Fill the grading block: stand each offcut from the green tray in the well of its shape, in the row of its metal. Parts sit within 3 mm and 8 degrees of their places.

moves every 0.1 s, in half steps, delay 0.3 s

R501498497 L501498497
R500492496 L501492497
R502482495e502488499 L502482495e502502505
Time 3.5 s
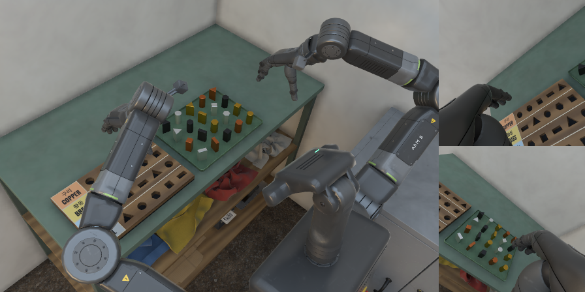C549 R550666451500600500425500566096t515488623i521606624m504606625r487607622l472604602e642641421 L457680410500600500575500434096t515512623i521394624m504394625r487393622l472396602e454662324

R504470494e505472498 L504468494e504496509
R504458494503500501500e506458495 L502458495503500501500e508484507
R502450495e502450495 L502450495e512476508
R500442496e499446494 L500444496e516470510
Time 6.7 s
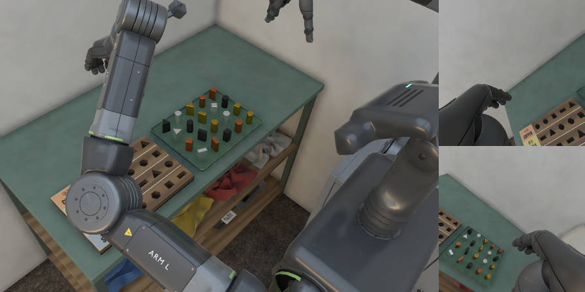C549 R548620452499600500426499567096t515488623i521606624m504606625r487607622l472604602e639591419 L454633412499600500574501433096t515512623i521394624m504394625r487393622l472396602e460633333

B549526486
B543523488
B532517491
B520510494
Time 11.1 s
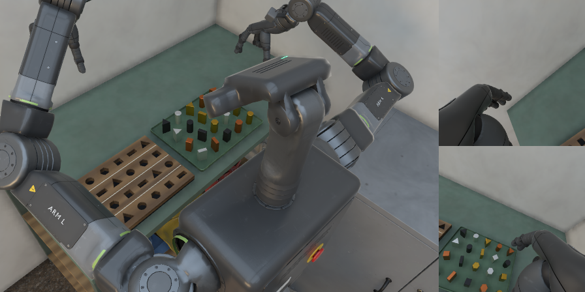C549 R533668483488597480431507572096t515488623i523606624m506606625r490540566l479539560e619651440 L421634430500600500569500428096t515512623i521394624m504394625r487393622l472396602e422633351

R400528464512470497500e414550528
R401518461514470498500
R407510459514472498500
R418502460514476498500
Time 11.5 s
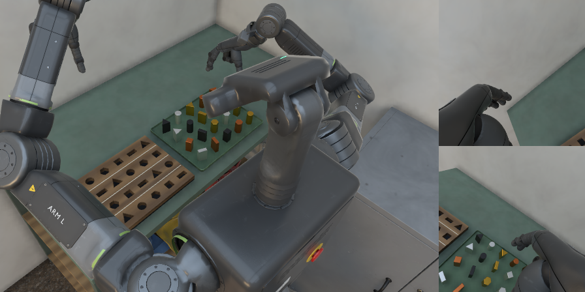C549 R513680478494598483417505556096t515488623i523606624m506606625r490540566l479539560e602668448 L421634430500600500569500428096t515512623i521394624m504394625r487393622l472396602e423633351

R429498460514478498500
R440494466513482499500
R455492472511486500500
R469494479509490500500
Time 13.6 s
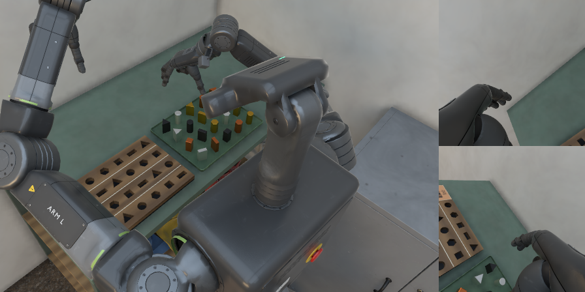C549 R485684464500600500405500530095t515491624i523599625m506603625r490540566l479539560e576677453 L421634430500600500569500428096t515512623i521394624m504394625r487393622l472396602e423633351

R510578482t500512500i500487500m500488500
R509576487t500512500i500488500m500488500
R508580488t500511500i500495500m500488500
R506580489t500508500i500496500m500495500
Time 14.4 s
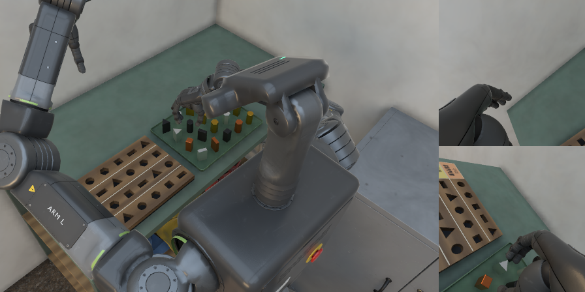C549 R489714460500600500405500530041t515519624i524574625m506575625r490540566l479539560e587687445 L421634430500600500569500428096t515512623i521394624m504394625r487393622l472396602e423633351

R500528496t500504500i500498500m500498500l500500499
R501510497t500500501i500501500m500501500l500500501
Ri500501500r500500501
R499498498t500499500
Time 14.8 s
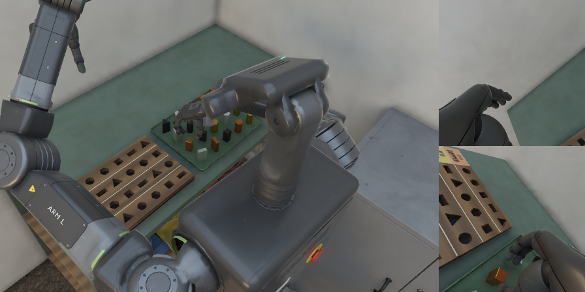C549 R490729459500600500405500530036t515521624i523572625m506572625r490541566l478539559e590692441 L421634430500600500569500428096t515512623i521394624m504394625r487393622l472396602e423633351

hold
R499500498t500504499i500498500m500498500
R500512500t500510500i500492500m500492500
R500526500500498500500t500511500i500489500m500489500
R501526497t500502500i500499500m500499500l500500499
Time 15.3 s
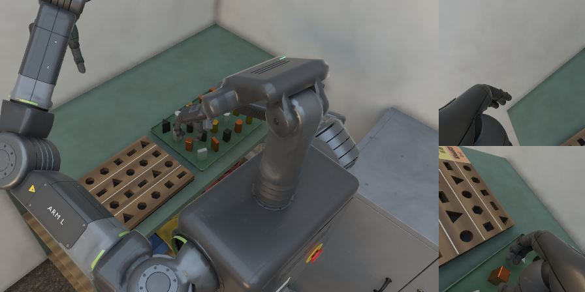C549 R490730459500600500405500530037t515521625i523573625m506573625r490541566l479539560e590692441 L421634430500600500569500428096t515512623i521394624m504394625r487393622l472396602e423633351

R501518497t501509498i500496499m500496499r500500498l500500498
R501508497t502518494i499493498m500493497r500500497l501500497
Rt502524491i499488497m500488496
R499498498r500500497l501501497
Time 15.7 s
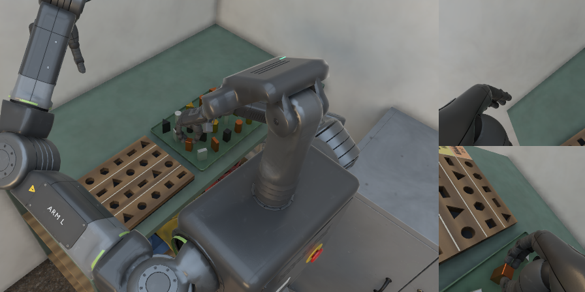C549 R490735459500600500404500529021t515529624i523565625m506566625r490541566l478539560e590693440 L421634430500600500569500428096t515512623i521394624m504394625r487393622l472396602e423633351

Ri498488496m499489496r500500497
Rt502521492l500500498
Rr500500497l500500498
R501496497l500500498
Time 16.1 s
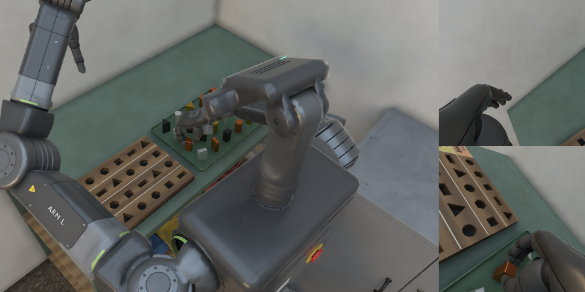C549 R490735459500600500404500529015t516534623i524564625m507564625r490541563l479539557e590694440 L421634430500600500569500428096t515512623i521394624m504394625r487393622l472396602e423633351

R499490498
R499474498r499501497l500501498
R498454496
R493434494502506499500
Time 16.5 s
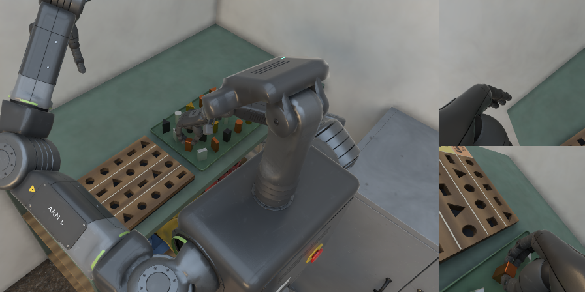C549 R490735459500600500404500529015t516533623i523564625m506563625r491540560l479540554e590694440 L421634430500600500569500428096t515512623i521394624m504394625r487393622l472396602e423633351

R481420491502510499500r500501499l500501499
R456430480500512500500
R432454471500514500500
R417480467500516500500
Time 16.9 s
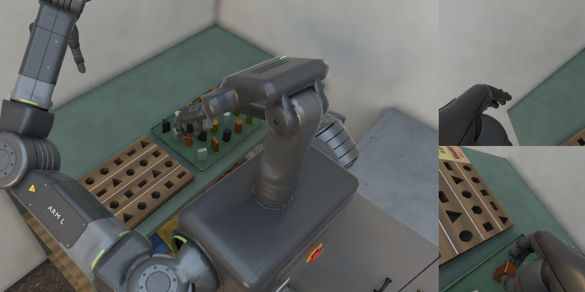C549 R489728459500600500405500531015t516533623i523564625m506563625r490541557l478541552e589691441 L421634430500600500569500428096t515512623i521394624m504394625r487393622l472396602e423633351

R412490465500518500500
R414496464500516500500
R414496464501516502500
R413496467503516501500
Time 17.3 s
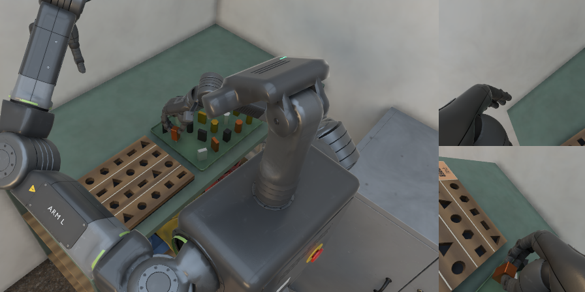C549 R474718454500600500409500542015t516533623i523564625m506563625r490542556l478542551e568695443 L421634430500600500569500428096t515512623i521394624m504394625r487393622l472396602e423633351

R412496465502516499500
R412498465500516500500
R416500465501516502500
R427502469501516502500
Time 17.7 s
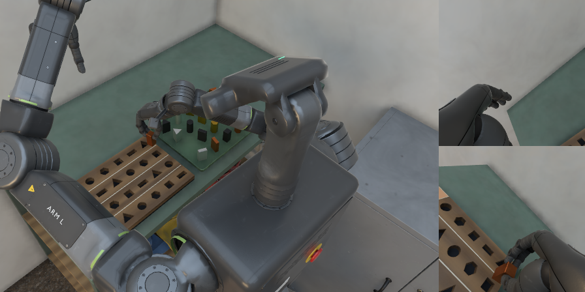C549 R456718447500600500415500552015t516533623i523564625m506563625r490542556l478542551e547697438 L421634430500600500569500428096t515512623i521394624m504394625r487393622l472396602e423633351

R440506474500516500500
R457506482500512500500t501521492r500501499
R475506489503508501500
R489500496
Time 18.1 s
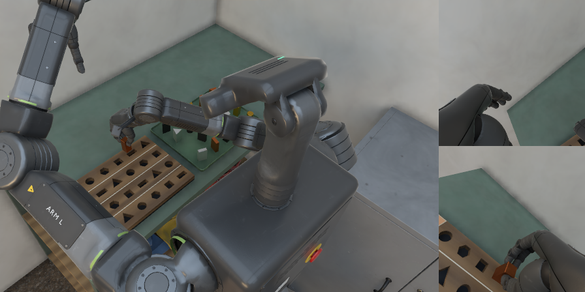C549 R439719440500600500422501562015t516533623i523564625m506563625r490542556l478542551e531696431 L421634430500600500569500428096t515512623i521394624m504394625r487393622l472396602e423633351

R499498498501502502500
hold
hold
hold
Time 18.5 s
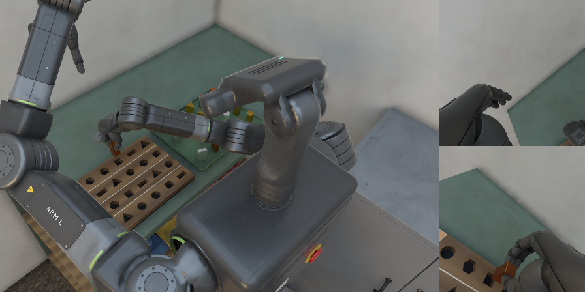C549 R433720438500600501425500566015t515533623i523564625m506563625r490543556l478542551e527696429 L421634430500600500569500428096t515512623i521394624m504394625r487393622l472396602e423633351

hold
R503496501
hold
hold
hold
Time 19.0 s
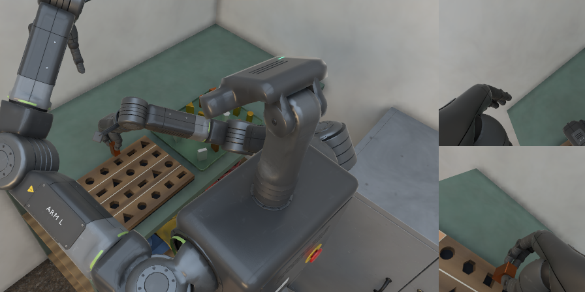C549 R434720438500600500425500567015t515533623i523564625m506563625r490543556l478542551e527696429 L421634430500600500569500428096t515512623i521394624m504394625r487393622l472396602e423633351

R504516498500498500500
R504536500
R504544500500498500500
R502536499
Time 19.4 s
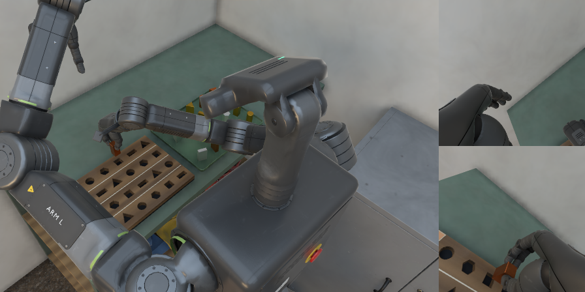C549 R434720438500600500425500566015t515533623i523564625m506563625r490543556l478542551e528696429 L421634430500600500569500428096t515512623i521394624m504394625r487393622l472396602e423633351

R502528499
R501524497
R501518497
R501514497
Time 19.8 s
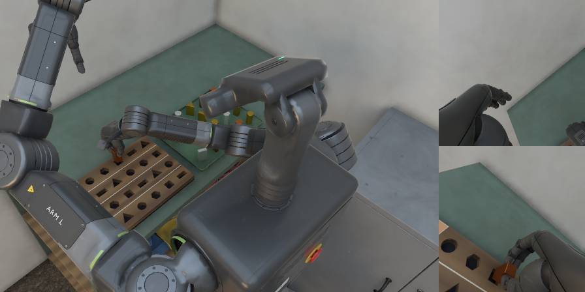C549 R434730439500600500424500565015t515533623i523564625m506563625r490543556l478542551e530699428 L421634430500600500569500428096t515512623i521394624m504394625r487393622l472396602e423633351

R502508499
R502504499
hold
hold
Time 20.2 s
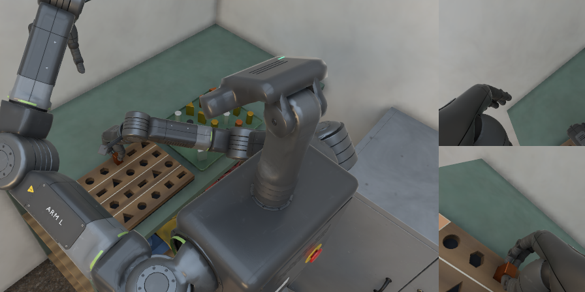C549 R434734439500600500424500565015t515533623i523564625m506563625r490543556l478542551e531700427 L421634430500600500569500428096t515512623i521394624m504394625r487393622l472396602e423633351

hold
R502498499t500511497i500494499m500494498
R502500499t499500500i500499500m500499500
Rt500499500i500501500m500501500
R502498499t500499500i500502500m500502500
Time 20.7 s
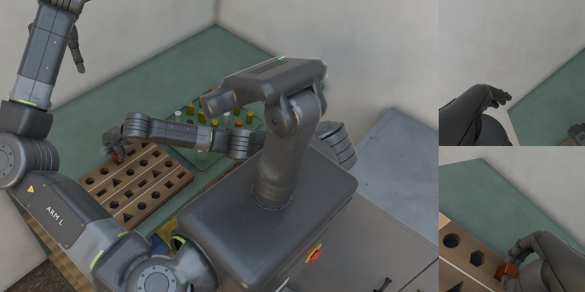C549 R434734439500600500424500565015t515533623i523564625m506563625r490543556l478542551e531701426 L421634430500600500569500428096t515512623i521394624m504394625r487393622l472396602e423633351

R502496499t500499500i500503500m500503500
R502490499t500498500i500503500m500503500
R502478499t500492500i500506500m500505500r500500503l501498502
R504464500i500504500m500505500r500499504l501498503
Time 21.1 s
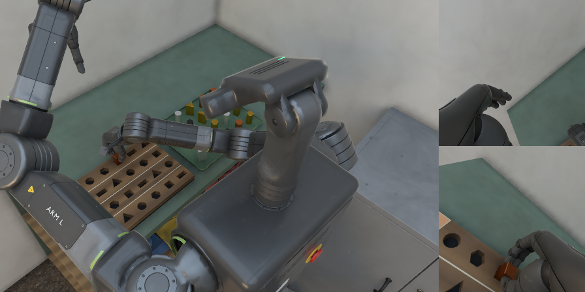C549 R434734439500600500424500565020t515530624i523565625m506565625r490543556l478542551e531701426 L421634430500600500569500428096t515512623i521394624m504394625r487393622l472396602e423633351

R520454511500498500500i500503500r500498507l500498506e511482524
R541450523500496500500
R562466540500494500500r500501503l500499503
R576486547499492498500r500500502l501500502
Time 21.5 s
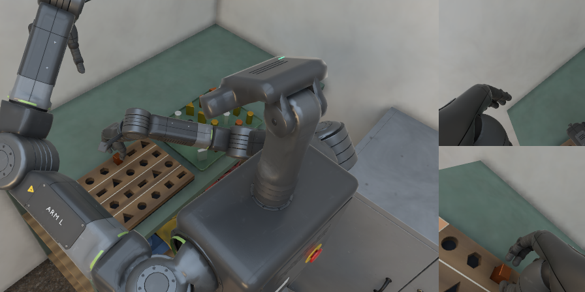C549 R435728439500600500424500565033t515523624i523571625m506571625r490541560l479540555e531699429 L421634430500600500569500428096t515512623i521394624m504394625r487393622l472396602e423633351

R580496551499492498500r500500502
R580498550500494500500r500499502l500500502
R580500550500494500500l500500501
R580498550500494500500r500499501
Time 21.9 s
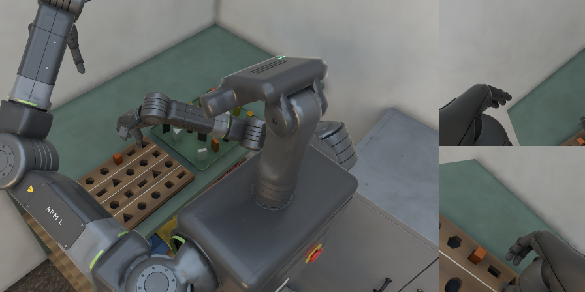C549 R450724449500600500421500561034t515522624i523571625m506572625r490541564l479539558e545698436 L421634430500600500569500428096t515512623i521394624m504394625r487393622l472396602e423633351

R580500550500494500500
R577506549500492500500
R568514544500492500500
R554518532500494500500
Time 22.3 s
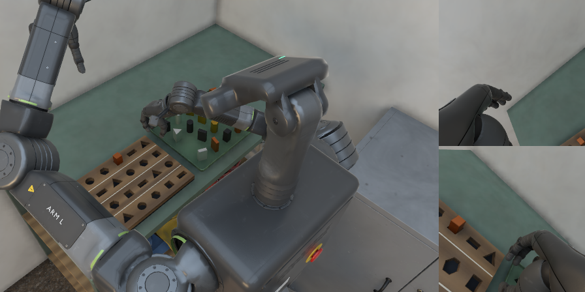C549 R467724460500600500418500558034t515522624i523571625m506572625r490540566l479539559e562697441 L421634430500600500569500428096t515512623i521394624m504394625r487393622l472396602e423633351

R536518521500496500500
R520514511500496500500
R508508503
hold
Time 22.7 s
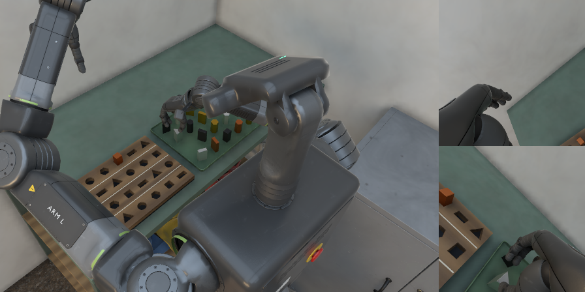C549 R478727468500600500416500554034t515522624i523571625m506572625r490540566l479539559e573696442 L421634430500600500569500428096t515512623i521394624m504394625r487393622l472396602e423633351

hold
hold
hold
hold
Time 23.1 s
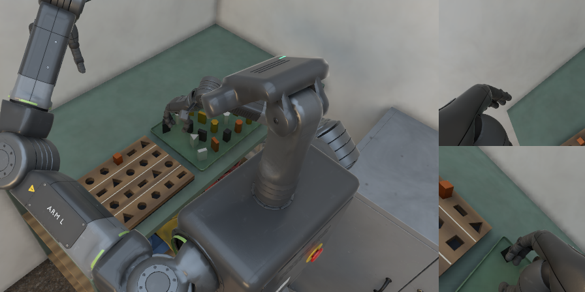C549 R479729469500600500415500553034t515522624i523571625m506572625r490540566l479539559e576695442 L421634430500600500569500428096t515512623i521394624m504394625r487393622l472396602e423633351

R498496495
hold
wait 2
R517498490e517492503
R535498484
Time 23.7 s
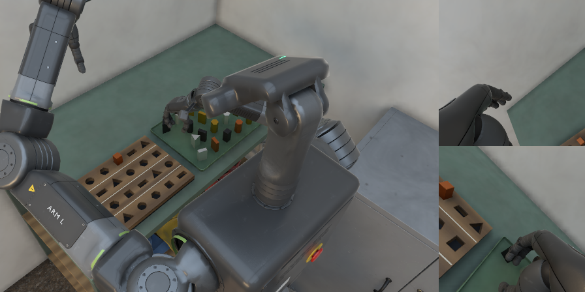C549 R479729469500600500415500553034t515522624i523571625m506572625r490540566l479539559e576695442 L421634430500600500569500428096t515512623i521394624m504394625r487393622l472396602e423633351

R545498482
R542496481
R542498481
R540498482
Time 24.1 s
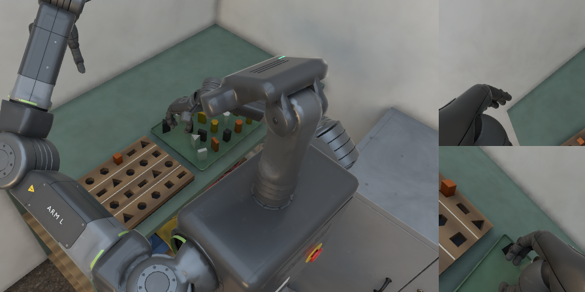C549 R483729468500600500415500553034t515522624i523571625m506572625r490540566l479539559e580694442 L421634430500600500569500428096t515512623i521394624m504394625r487393622l472396602e423633351

R533498485499500498500
R524498489
R512498492
hold
